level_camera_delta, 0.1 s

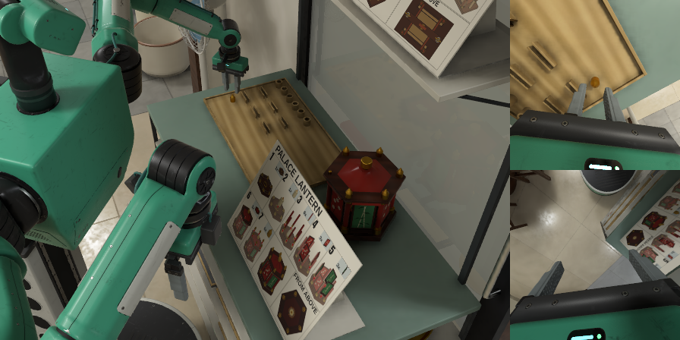R -110 756 562, 0 100 0, 31 0 95, 110. L -100 1160 1584, 1 100 0, -91 0 42, 30. Base. Camera 2064, -1 70 72, 100 2 0

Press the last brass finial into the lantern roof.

R500500500500500500500 L500511501 B500500500
